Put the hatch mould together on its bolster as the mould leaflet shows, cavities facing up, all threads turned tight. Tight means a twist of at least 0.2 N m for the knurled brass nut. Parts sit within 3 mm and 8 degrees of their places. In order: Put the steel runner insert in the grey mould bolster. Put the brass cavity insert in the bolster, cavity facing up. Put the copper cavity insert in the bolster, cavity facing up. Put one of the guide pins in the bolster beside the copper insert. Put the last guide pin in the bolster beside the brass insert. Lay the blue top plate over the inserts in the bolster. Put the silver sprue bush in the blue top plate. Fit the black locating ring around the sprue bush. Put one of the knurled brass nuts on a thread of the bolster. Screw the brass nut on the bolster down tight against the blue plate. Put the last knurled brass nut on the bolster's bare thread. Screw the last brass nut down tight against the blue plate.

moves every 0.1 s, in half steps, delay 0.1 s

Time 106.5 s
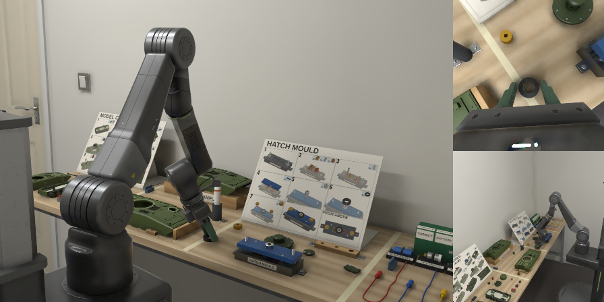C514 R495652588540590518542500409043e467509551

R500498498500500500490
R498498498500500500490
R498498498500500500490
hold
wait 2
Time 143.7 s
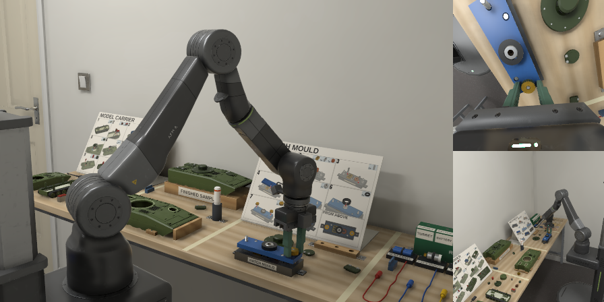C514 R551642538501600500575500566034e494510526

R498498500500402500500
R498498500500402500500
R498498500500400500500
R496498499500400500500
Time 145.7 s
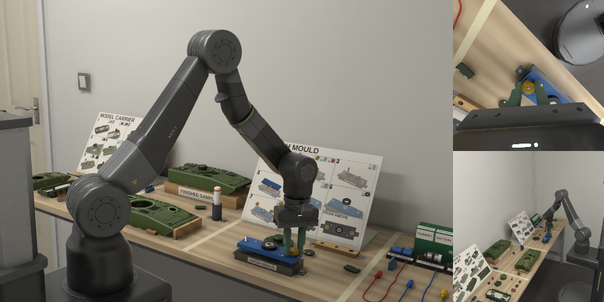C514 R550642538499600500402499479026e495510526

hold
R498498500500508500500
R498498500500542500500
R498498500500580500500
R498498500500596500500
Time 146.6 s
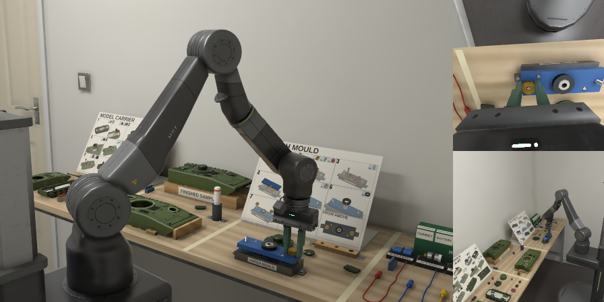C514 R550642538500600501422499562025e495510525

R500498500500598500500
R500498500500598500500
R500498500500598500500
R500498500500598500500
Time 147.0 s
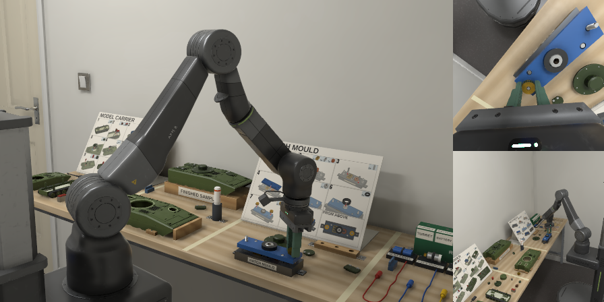C514 R550642538500600501486499599025e495510525

R500498498500600500500
R500498498500600500500
R500498498500598500500
R500498498500598500500
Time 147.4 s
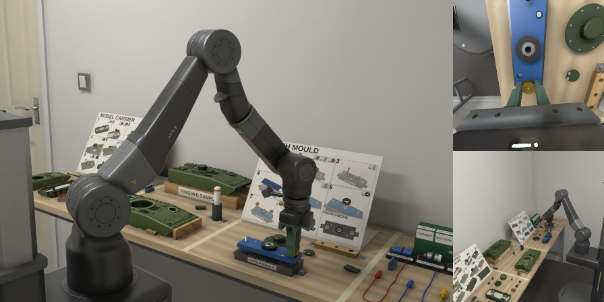C514 R550642538500600501558499581025e495510526

R500498498500600500500
R498498498498600500500
R498498498498600500500
R498498498500600500500
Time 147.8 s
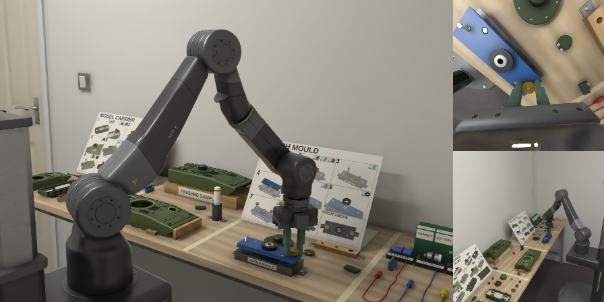C514 R551642538500600500598500519026e494510526

R498498500500594498500
R500498500500558498500
R500498500500520500500
hold
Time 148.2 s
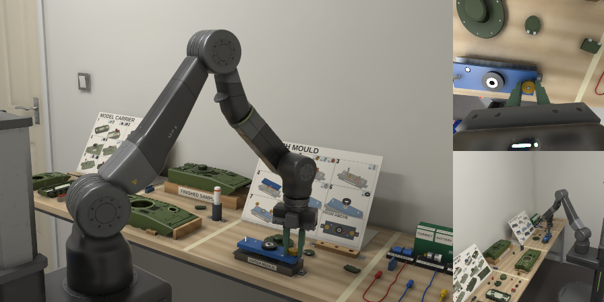C514 R550642538500600499591500459026e495510526

hold
R500500500500502498512
hold
hold
hold
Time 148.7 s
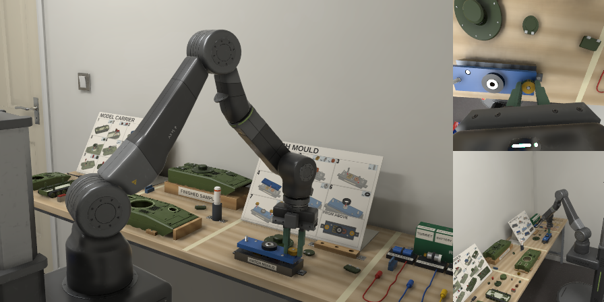C514 R550642538500600499590500457026e495510526

hold
hold
hold
hold
R496480499500498500500
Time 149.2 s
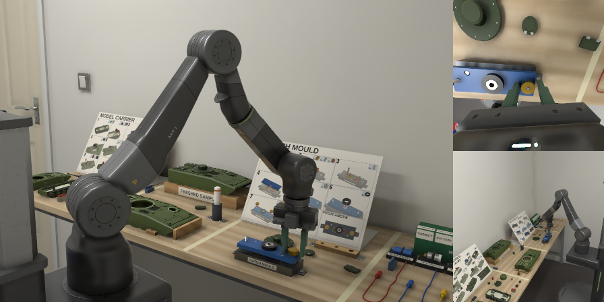C514 R551642538500600499590499457038e495511526

R491462502500496500500
R474450519500490500500
R451448537500482500500
R432454551500476500500
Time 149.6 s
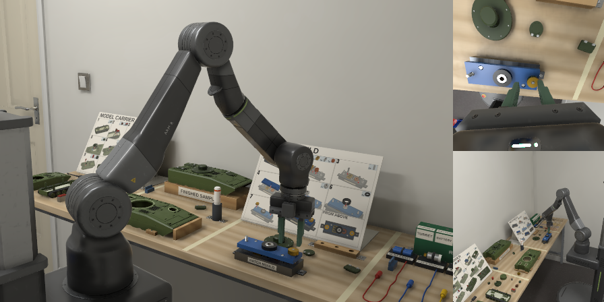C514 R547634541500600499593499462038e490506525

R421464557500474500500
R418474560500474500500
R415480562500474500500
R415484562502476502500
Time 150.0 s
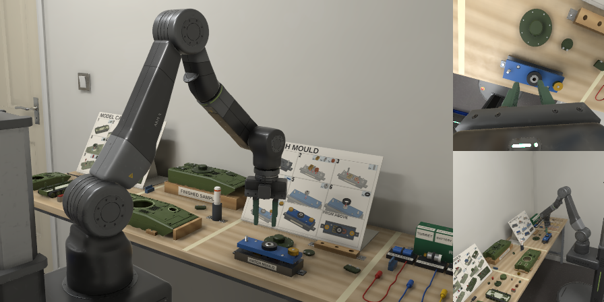C514 R530627554501600499598499481038e475500527

R415486562502476502500
R415488562500474500500
R413490561500474500507
R415492562502474502500
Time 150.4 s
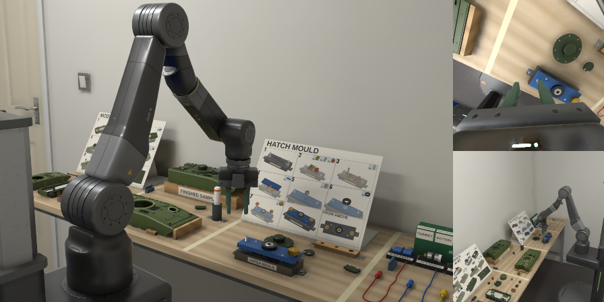C514 R511624568501600499600499501038e464496530

R415494562502476502500
R415494562500476500500
R415496562500474500500
R417498564502474502500
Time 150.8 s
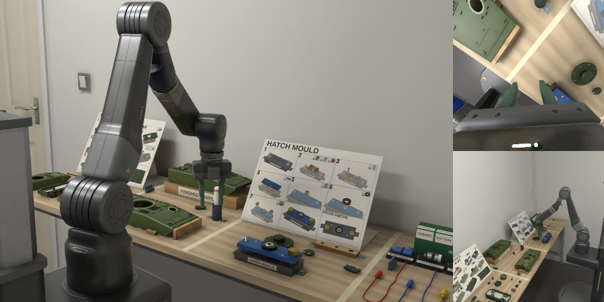C514 R492623582501600499598499520045e454495534

R417498564502474502500
R415498562502476500500
R415500562502476500500
R417502562500474502500
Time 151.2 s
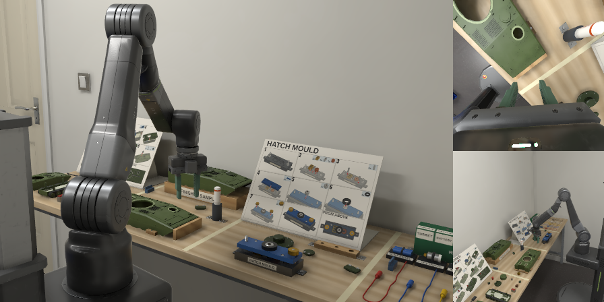C514 R473623596501600500592499539045e445496539

R417502562500474502500
R415504562502476500500
R416504560502476500500
R418506560500474502500
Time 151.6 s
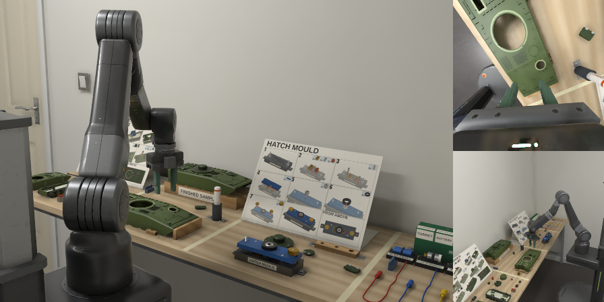C514 R454624611501600500583499556045e437500546

R417506562502474502500
R417508562502474500500
R418510560500474500500
R418512560500476502500
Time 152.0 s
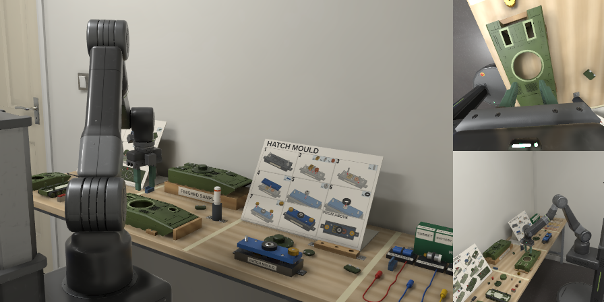C514 R436626625501600500570500572045e428505554

R418512560502476502500
R418516560502474500500
R420520559502474500500
R422524559502476500500
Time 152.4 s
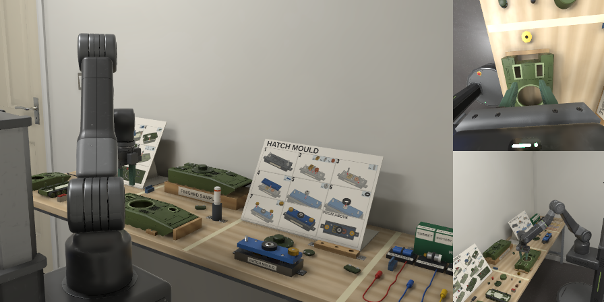C514 R417629639501600500554500584045e418514563

R425528554500476500500
R438532544500478502500
R454534533502484502500
R474530519502488500500
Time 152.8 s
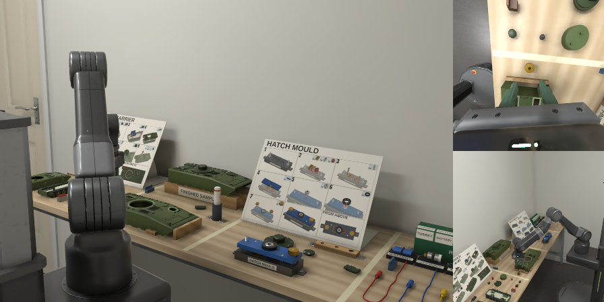C514 R402636650500600499539500592045e409525572

R488524508502492500500
R496512501
hold
R500498498500500500500
